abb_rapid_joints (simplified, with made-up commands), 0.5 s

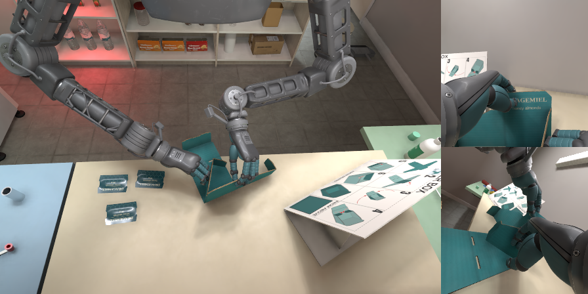R joints 11 48 -62 110 63 -13 -36, 352 -41 55, 21 36 -91, 35 84 41, 29, tips 15 24 124, 21 69 125, 4 68 125, -13 70 122. L joints 11 33 -72 119 -44 -83 122, 406 58 138, 56 -28 -78, -75 -57 -34, 0, tips 16 -55 120, 21 -68 125, 4 -67 125, -13 -68 122. Torso joints 528. Camera 660 -44 745, -51 10 -86, 9 99 7
T_ROB_R: MoveAbsJ [10.6,48.1,-61.7,109.6,62.8,-12.6,-36.1], v10, fine, tool0;
T_ROB_R: g_MoveTo 29.5;
T_ROB_R: Set_thumb [15.1,24.0,124.3];
T_ROB_R: Set_index [21.5,68.7,124.7];
T_ROB_R: Set_middle [4.0,68.2,125.2];
T_ROB_R: Set_ring [-12.6,69.8,121.5];
T_ROB_L: MoveAbsJ [11.2,33.1,-72.0,119.4,-44.4,-82.7,121.8], v10, fine, tool0;
T_ROB_L: g_MoveTo 0.0;
T_ROB_L: Set_thumb [16.3,-55.4,119.7];
T_ROB_L: Set_index [21.2,-68.1,124.6];
T_ROB_L: Set_middle [3.9,-66.5,125.4];
T_ROB_L: Set_ring [-12.9,-68.0,122.1];
Set_torso [527.8];

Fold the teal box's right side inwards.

T_ROB_R: MoveAbsJ [-1.5,34.6,-50.8,106.4,46.4,-12.6,-28.0], v150, fine, tool0;
T_ROB_R: g_MoveTo 30.4;
T_ROB_R: Set_thumb [15.2,24.1,125.0];
T_ROB_R: Set_index [21.5,68.8,125.7];
T_ROB_R: Set_middle [4.2,69.6,125.5];
T_ROB_R: Set_ring [-12.8,70.2,121.5];
T_ROB_L: MoveAbsJ [10.9,32.6,-72.1,118.7,-44.2,-83.0,122.0], v20, fine, tool0;
T_ROB_L: Set_thumb [12.1,-58.6,118.0];
T_ROB_L: Set_index [21.0,-61.5,123.2];
T_ROB_L: Set_middle [4.4,-57.8,121.9];
T_ROB_L: Set_ring [-11.6,-59.9,119.9];
